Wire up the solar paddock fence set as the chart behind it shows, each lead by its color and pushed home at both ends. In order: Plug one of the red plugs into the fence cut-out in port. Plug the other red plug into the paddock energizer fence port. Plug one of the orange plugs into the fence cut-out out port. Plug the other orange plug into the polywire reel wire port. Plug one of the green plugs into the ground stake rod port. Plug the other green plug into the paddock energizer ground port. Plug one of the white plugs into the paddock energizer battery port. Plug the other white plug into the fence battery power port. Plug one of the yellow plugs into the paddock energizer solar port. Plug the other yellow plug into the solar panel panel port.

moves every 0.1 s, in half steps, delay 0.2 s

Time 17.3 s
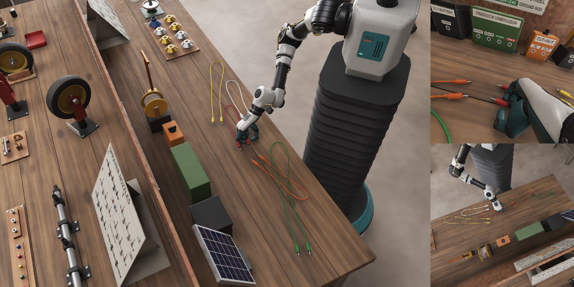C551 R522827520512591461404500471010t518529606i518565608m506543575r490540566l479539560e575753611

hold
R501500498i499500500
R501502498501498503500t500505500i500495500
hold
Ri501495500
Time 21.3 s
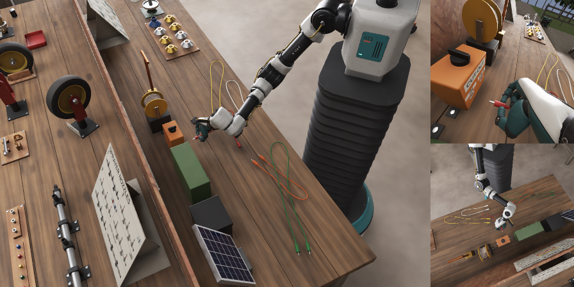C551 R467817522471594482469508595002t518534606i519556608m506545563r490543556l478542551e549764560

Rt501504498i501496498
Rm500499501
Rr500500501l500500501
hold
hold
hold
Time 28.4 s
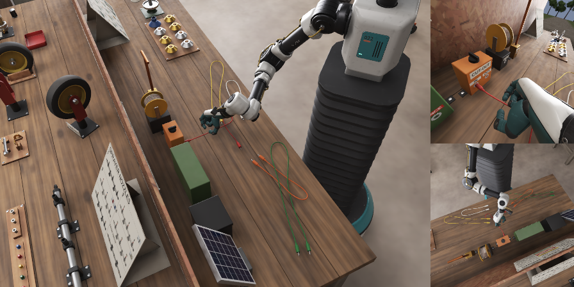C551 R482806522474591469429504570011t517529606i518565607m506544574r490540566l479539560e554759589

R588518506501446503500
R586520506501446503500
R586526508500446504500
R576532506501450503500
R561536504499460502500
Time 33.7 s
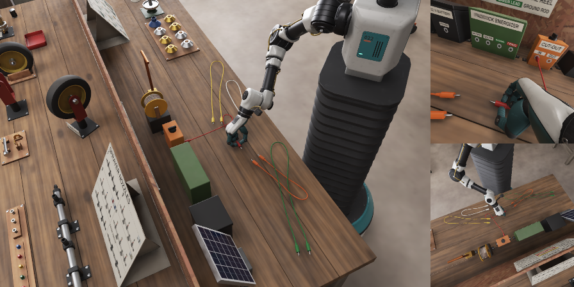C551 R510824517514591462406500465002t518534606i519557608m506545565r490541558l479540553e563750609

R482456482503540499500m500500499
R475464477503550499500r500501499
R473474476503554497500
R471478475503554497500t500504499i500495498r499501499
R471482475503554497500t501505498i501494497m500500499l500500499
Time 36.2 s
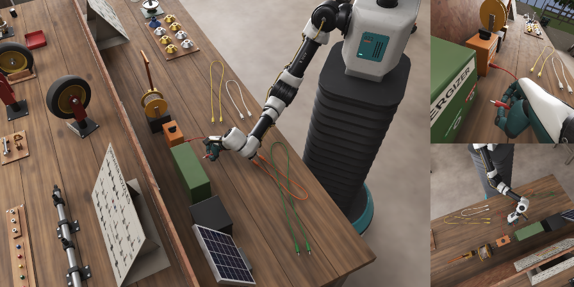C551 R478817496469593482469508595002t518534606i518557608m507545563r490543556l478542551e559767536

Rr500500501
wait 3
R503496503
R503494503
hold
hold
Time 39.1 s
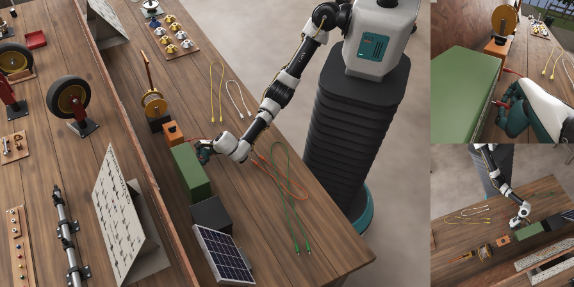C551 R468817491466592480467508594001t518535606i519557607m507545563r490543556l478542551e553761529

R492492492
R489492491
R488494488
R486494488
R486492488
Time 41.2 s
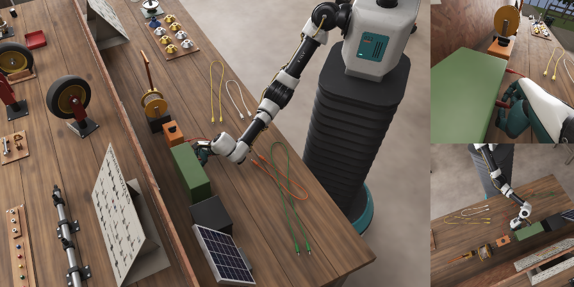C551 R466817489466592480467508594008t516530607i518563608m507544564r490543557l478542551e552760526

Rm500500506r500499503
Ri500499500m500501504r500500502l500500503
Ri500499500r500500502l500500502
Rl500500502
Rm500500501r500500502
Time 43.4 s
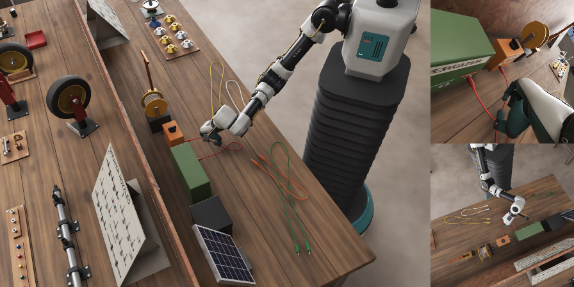C551 R485806507524597500419520555011t517529607i518565608m507543574r490541566l478539560e548764553

R527502529509448469500
R527502529507448468500
R529504529506448470500
R529502529506448470500
R530504528505448472500
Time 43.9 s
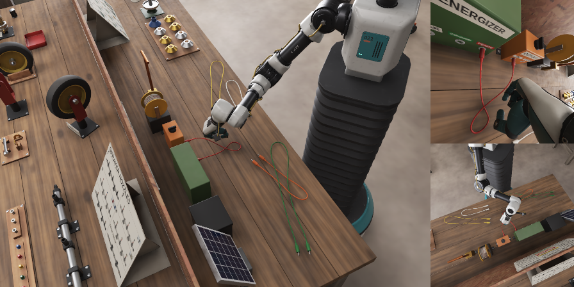C551 R492807515544587522411540519011t517529607i518565608m507543574r490541566l478539560e545761562

R528504527503448471500
R530504528502446470500
R528504527502446470500
R530504528501446472500
R530504528499448471500
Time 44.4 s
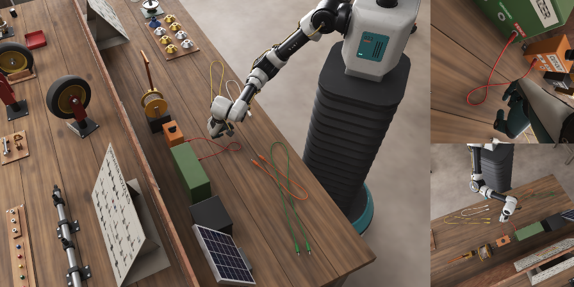C551 R499809523548574546423561482011t517529607i518565608m507543574r490541566l478539560e543759569

R530504528498446473500
R530504526496448472500
R530504526496448472500
R530504528496448472500
R532504528494446472500
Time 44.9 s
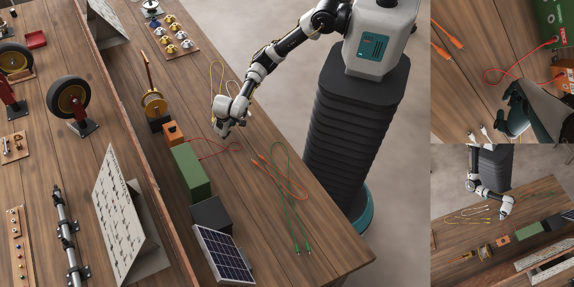C551 R505810530539565565455575452011t517529607i518565608m507543574r490541566l478539560e543756576

R532504528493446471500
R530504528493448471500
R530504528493448471500
R530502528490448472500
R532502528488448471500
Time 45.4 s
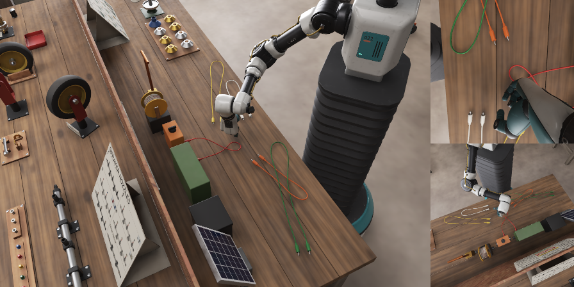C551 R512812538522561576500578437011t517529607i518565608m507543574r490541566l478539560e542754583

R531502530488450471500
R531504530488450471500
R529502529486450470500
R527502529484450470500
R527502529485450468500
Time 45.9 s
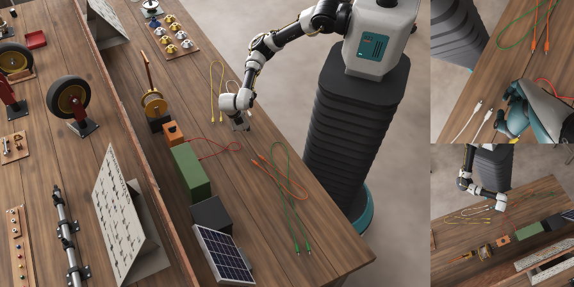C551 R518813545503567575546565440011t517529607i518565608m507543574r490541566l478539560e541749590

R529502529485452468500
R528502531483452467500
R526502530481452468500
R526502530481454468500
R526502532480454466500
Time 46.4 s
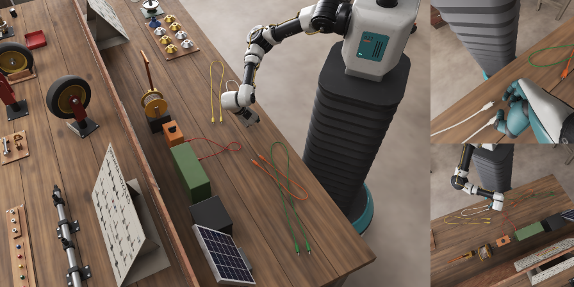C551 R525815553493577563583540460011t517529607i518565608m507543574r490541566l478539560e539742596

R526502532480456466500
R524504530478458465500
R522502526479462467500
R519502523484468472500
R511500515489478480500
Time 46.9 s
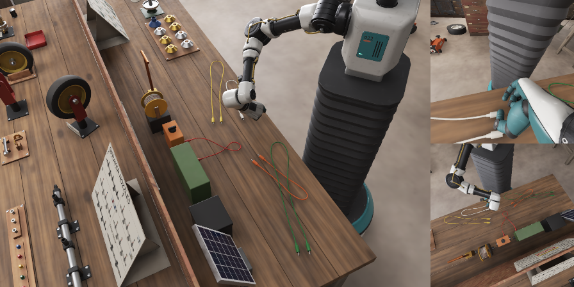C551 R531817560497589545599508490011t517529607i518565608m507543574r490541566l478539560e537736600

R506498507
hold
hold
hold
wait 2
R500498496
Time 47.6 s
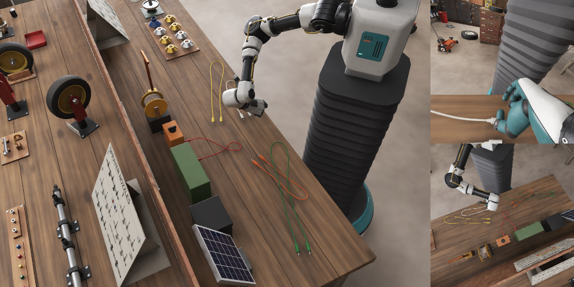C551 R532817562501591541600499500011t517529607i518565608m507543574r490541566l478539560e537736600

hold
hold
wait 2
B500500506
B500500517
B500500531
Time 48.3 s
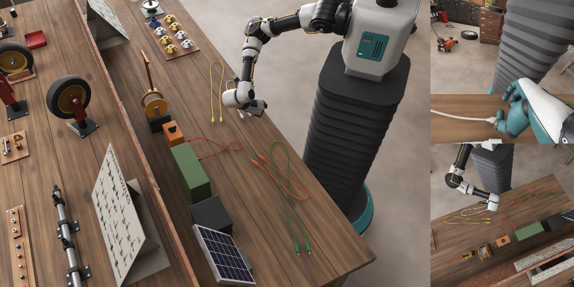C551 R532817561500591541600500500011t517529607i518565608m507543574r490541566l478539560e537736600

B500500543
B500500554
B500500563
B499500571
B499501576
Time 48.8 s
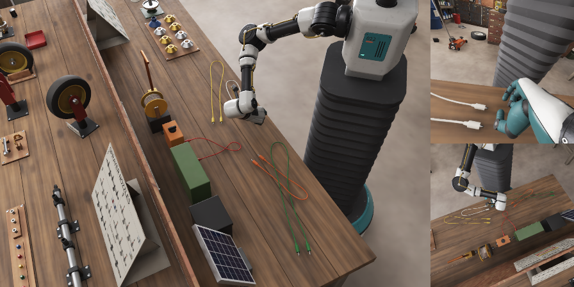C551 R530817544494591540599500516011t517529607i518565608m507543574r490541566l478539560e529736583

B500501579
B500500582
B499500580
B499500577
B500500571
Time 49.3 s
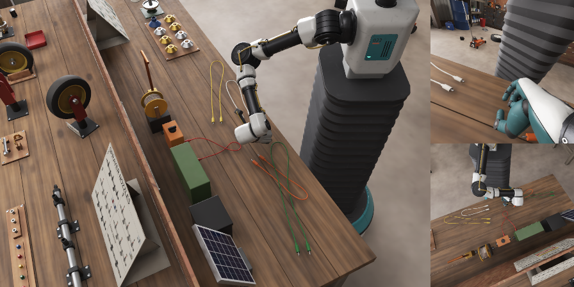C551 R533817514483591537590499543011t517529607i518565608m507543574r490541566l478539560e521736551

B500500564
B500501554
B500500544
B500500531
R502498501 B500500518
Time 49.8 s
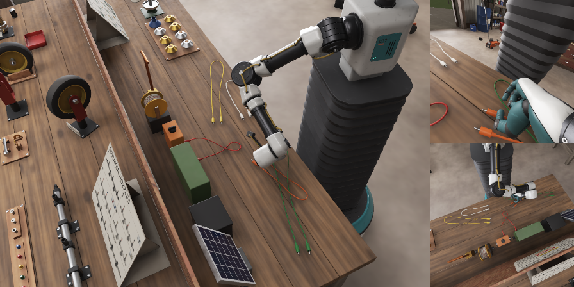C551 R541817492475591532579499562011t517529607i518565608m507543574r490541566l478539560e521736526

hold
hold
hold
hold
hold
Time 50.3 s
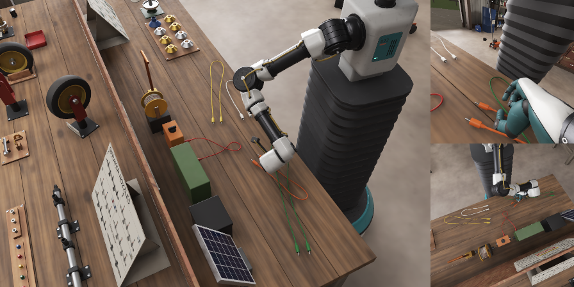C551 R542817489474591531577500564011t517529607i518565608m507543574r490541566l478539560e522736523

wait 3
R477508493
R452518486500498500500
R436526482
R439526485499498502500
R453526498499498502500
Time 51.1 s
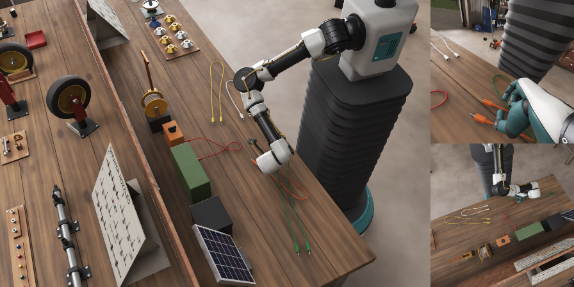C551 R536820488474591531576499565011t517529607i518565608m507543574r490541566l478539560e523739522

R474526511
R488522512
R496516509
hold
hold
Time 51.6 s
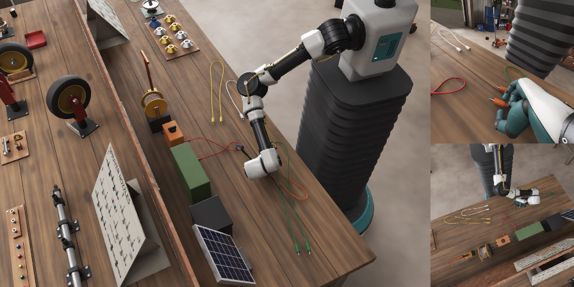C551 R527827488474591531576500565011t517529607i518565608m507543574r490541566l478539560e526744522

hold
Rt500505500i500495500
hold
hold
Ri501495500
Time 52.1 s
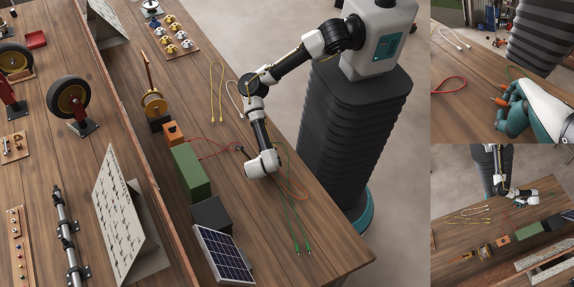C551 R527827489473591531576500565008t518531606i518563608m507543574r490541566l478539560e526744522

R502500501
Rt500497501i501496501
Rt500500499i500499499l501500499
R502500501t500504498i500497497m500500497r500500497l501501497
Rt501508496i501494496
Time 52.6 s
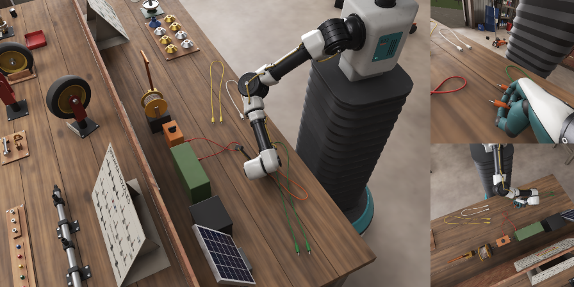C551 R527827489474591531576500565003t518533606i519558608m507543574r490541566l478539560e526744522

Rt501507497m500500497r500500497l501500497
Rt500507498i501493498m500500497r500500497l500500498
Rm500500497l500500498
Rt500507498m500500497r500500497l500500498
Rm500500497r500500497l501501498
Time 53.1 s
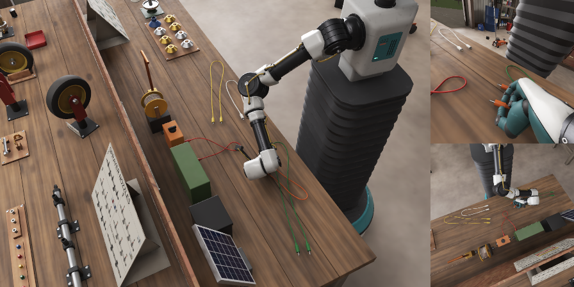C551 R527827489473591531576500565001t518535605i519557607m507544570r490540562l479539556e526744522

hold
R503496499t501507497m500500497r500501497l500501498
R503476499
R502452501m500500497l500501498
R500442500t501504498i501495497m500501498r499501499
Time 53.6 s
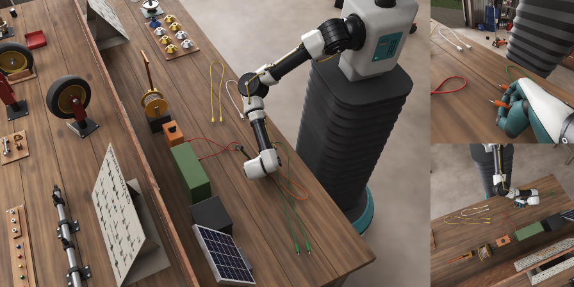C551 R527827489474591531576500565001t518535605i518557607m507544566r491541558l479541553e525742522

R502450501i501496498r499501499l500501499
R503462499m500501499
R503470499t500502499i501497499r500501499
R503482499r500501500
Ri500497498m500500501
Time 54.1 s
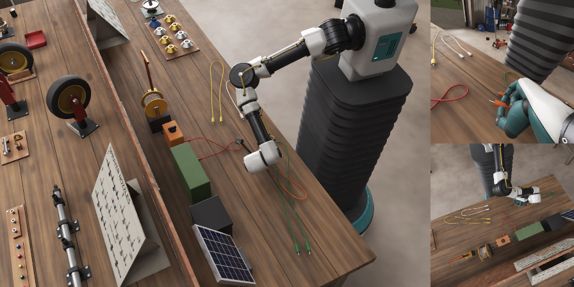C551 R527816489473591531576500565002t518535606i519557608m507545563r490542556l478542551e517726518

Rr500500501l500500501
hold
hold
B497500496
B486499484
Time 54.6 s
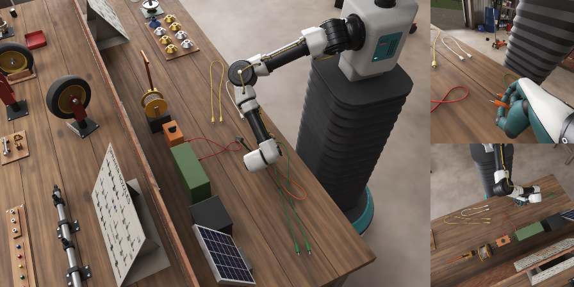C551 R527815489474591531576500565002t518535606i518558608m507545564r490542557l478542552e516724518

B472499467
B458500450
Ri501496498 B448500438
B443500432
B442500430
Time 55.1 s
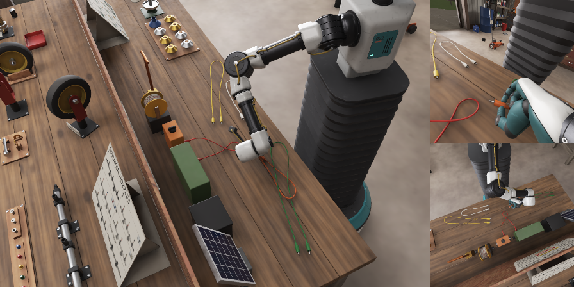C551 R519815512477591534582500557002t518534606i518558608m507545564r490542557l478542552e510723549

B446500435
B455500446
B467500460
B483500478
hold
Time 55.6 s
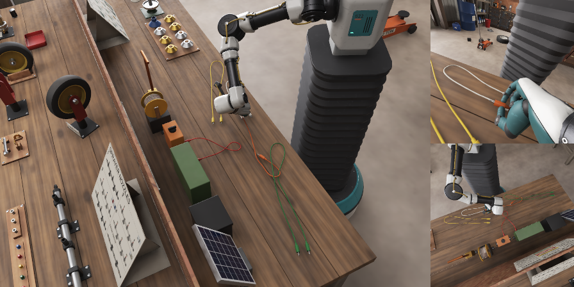C551 R511815567485592537593500537002t518534606i519558608m507545564r490542557l478542552e511725599

hold
hold
hold
hold
hold
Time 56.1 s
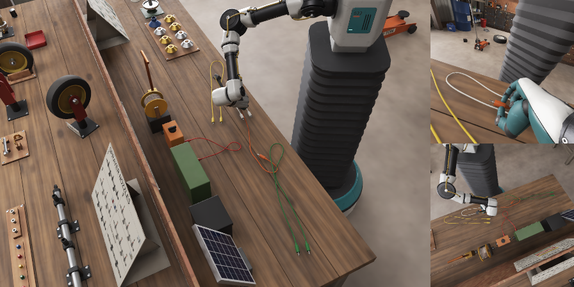C551 R511815570486591538594500535002t518534606i519558608m507545564r490542557l478542552e511725602

hold
hold
R502496496
hold
hold
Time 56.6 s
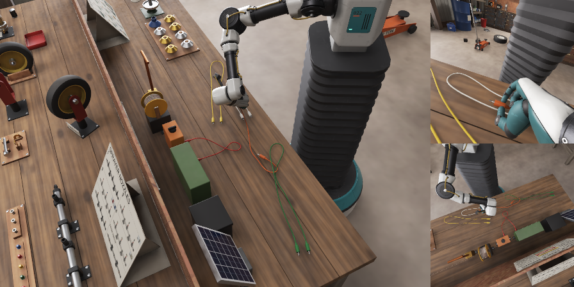C551 R511815571486591538594500535002t518534606i519558608m507545564r490542557l478542552e511724602

R501496498499502502500
R492494488502510510500
R481490473503520519500
R470486457506530528500
R462482450504538536500
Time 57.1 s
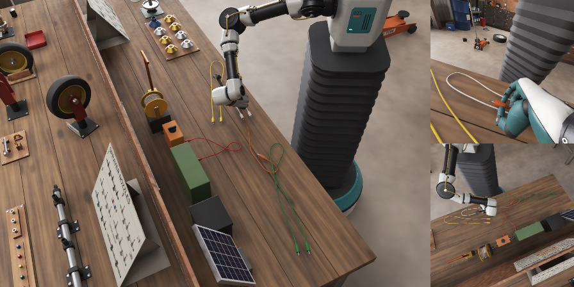C551 R510815570484590540595503531002t518534606i519558608m507545564r490542557l478542552e511725601

R463480448505544539500
R464478450506546537500
R468478452507546535500
R471478455505546535500
R474478459505548535500
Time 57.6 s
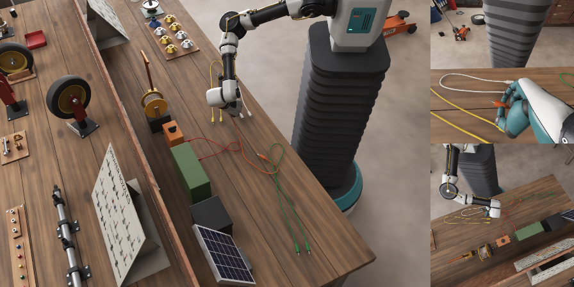C551 R500810559474582552595531499002t518534606i519558608m507545564r490542557l478542552e511728597

R475476461504550532500
R477476462505550530500
R479476463505550530500
R480480464505552530500
R482480466504552528500
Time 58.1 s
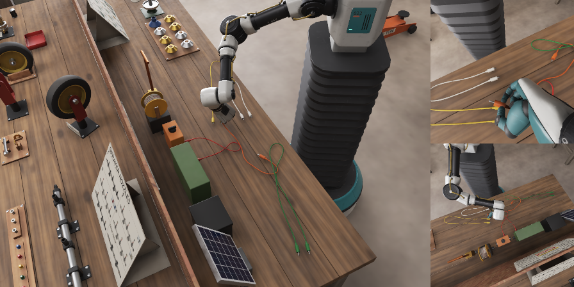C551 R493805549478572566575556464002t518534606i519558608m507545564r490542557l478542552e512730592

R485480468503552525500
R484480470504552526500
R486482470504552526500
R488482471503554525500
R488484471503554525500
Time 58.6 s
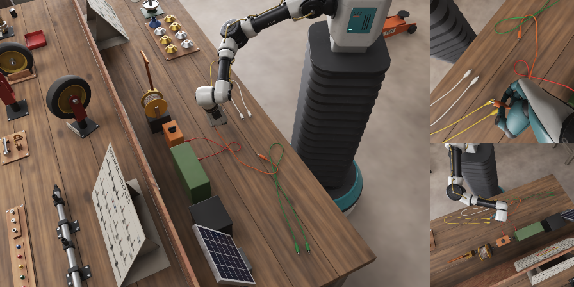C551 R489801542494566575539571441002t518534606i519558608m507545564r490542557l478542552e512732588

R489484474503554525500
R491488475502554522500
R488486476502554522500
R490488478502554522500
R490490478502554522500
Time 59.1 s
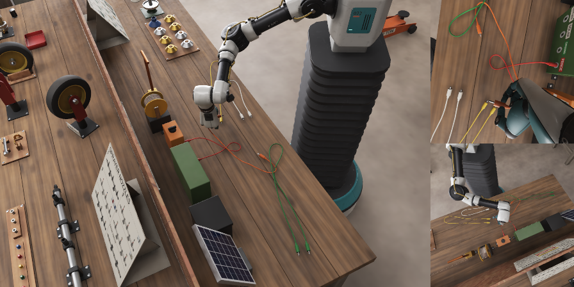C551 R487798535516565574494575435002t518534606i519558608m507545564r490542557l478542552e513733586

R491492481502554522500
R491492481500554520500
R490494483500554520500
R490496483500554522500
R489498485500554522500
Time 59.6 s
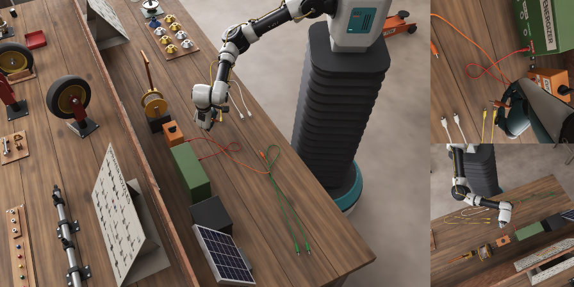C551 R484797529537569562452571449002t518534606i519558608m507545564r490542557l478542552e513735584

R488496486500554522500
R488498488500554522500
R489500491499556523500
R488502493499554523500
R487502495499554523500
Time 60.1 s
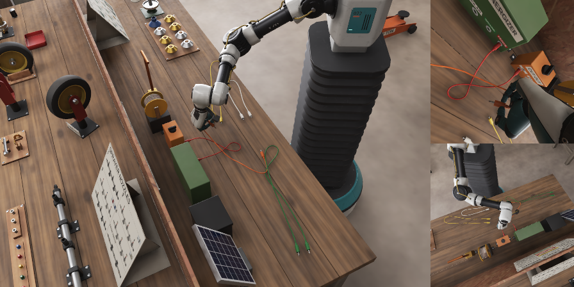C551 R481797525548577542423560478002t518534606i519558608m507545564r490542557l478542552e515737583

R486502496497554523500
R487502499496554524500
R487504501496554524500
R488506504496552524500
R486506507496552526500
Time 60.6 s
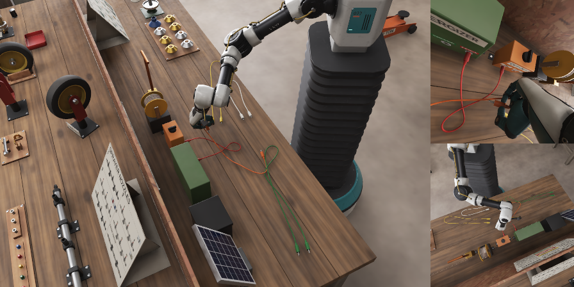C551 R477799523545587518411543517002t518534606i519558608m507545564r490542557l478542552e516739583

R487506510495552528500
R488506512495552528500
R489506515493552527500
R488508519492550529500
R489508521491550531500
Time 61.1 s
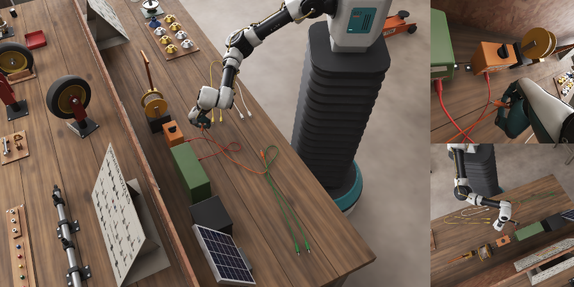C551 R473802524528596497420525554002t518534606i519558608m507545564r490542557l478542552e517741585

R491508527491550531500
R492506529491548533500
R493506532491548533500
R494506534491546533500
R498504536489544532500
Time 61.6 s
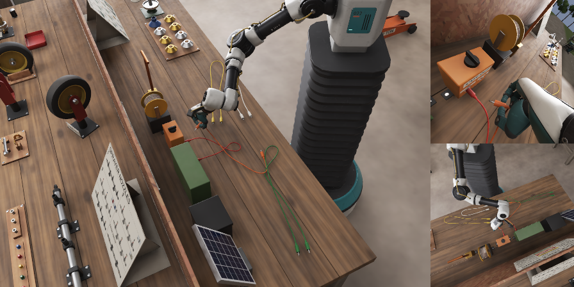C551 R468804529497599484444511582002t518534606i519558608m507545564r490542557l478542552e519743590

R497510533490538530500
R479542513493524521500
R466576494
R474566485t500504499i501495498
Ri501494498
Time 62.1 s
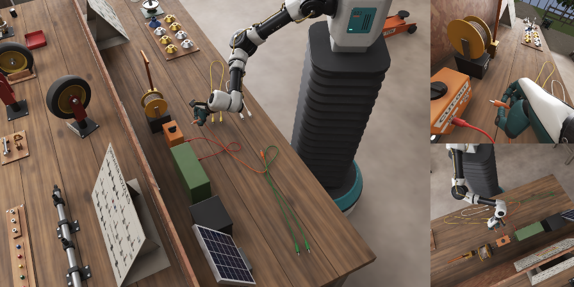C551 R464811536470594482469508595002t518534606i519558608m507545564r490542557l478542552e526752588

R500500496t500506498i501494497r500501499l500500499
Rt500504499i500496498m500500499
hold
Rm500500501l501500500
Rm500500501r500499501
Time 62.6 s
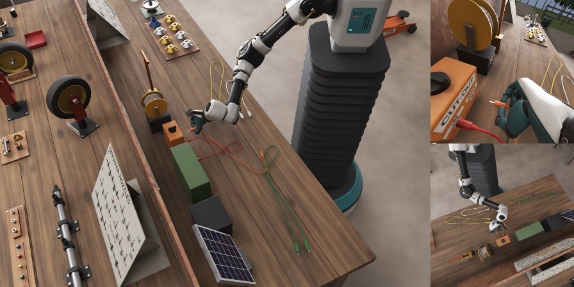C551 R461817534469594482469508595002t518534606i518557608m507545563r490543556l478542551e529754584

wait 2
R502496501
R500496500
R490496494498502504500
R478498486498502506500
R468498482498502506500
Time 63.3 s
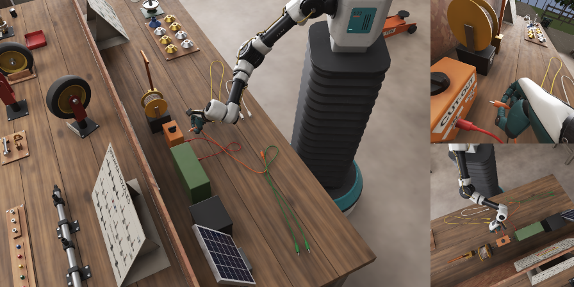C551 R461817534469593482469508595002t517534606i518557608m507545564r490542557l478542551e529755583

R466498482498502504500
R472496484
R480496490499500502500
R487494495
R489494495
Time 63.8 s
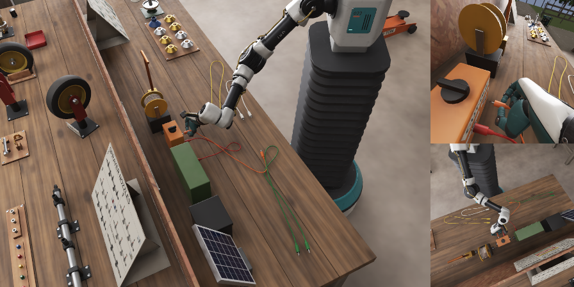C551 R453817530466592481470509595002t517534606i518557608m507545564r490542557l478542551e529755574

hold
R496496498t502505498
Rt502506497i501495497m500500499r500501499
Ri501494497
Rt502507496i501493496
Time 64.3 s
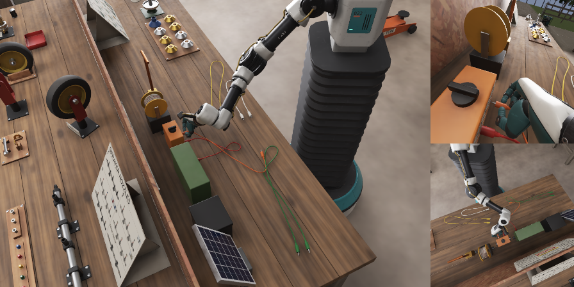C551 R451817529466592481470509595002t517535606i518557608m507545564r490542557l478542551e530754572

Rt502508496
Ri501492496
R504496502
R513496505
R518496508t502507497i501493497
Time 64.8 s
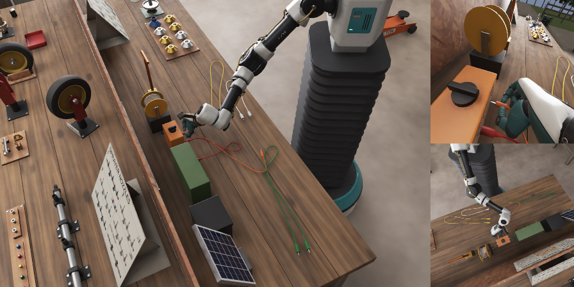C551 R451817529466592481470509595001t517535606i518557608m507545563r490543556l478542551e530755573

Rt501504498i501496498r499500499l500500499
Ri501497498
R504496502r499500500l500500501
Rm500500501r500500501
hold
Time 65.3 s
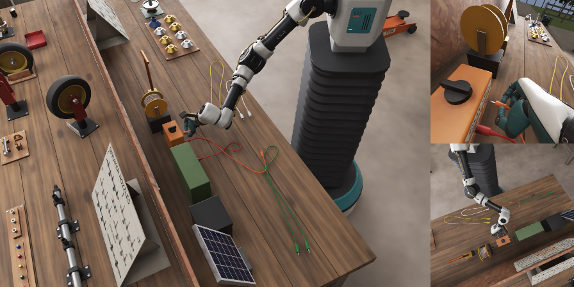C551 R453817530466592481470509595002t518535606i519557608m507545563r490543556l478542551e529755576

hold
hold
hold
R504494502
hold
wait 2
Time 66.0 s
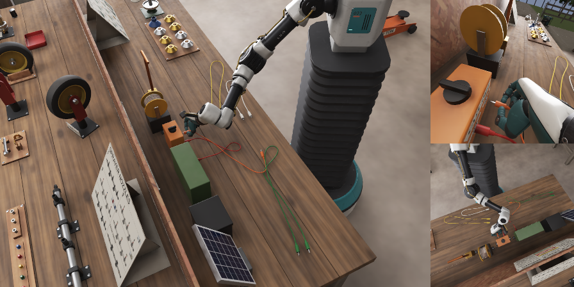C551 R454817531466592481470509595002t518535606i519557608m507545564r490543557l478542552e529755576

R498498499499498502500
R494500498499496502500
R493500497500496500500
R493498497
R491496496
R492496494
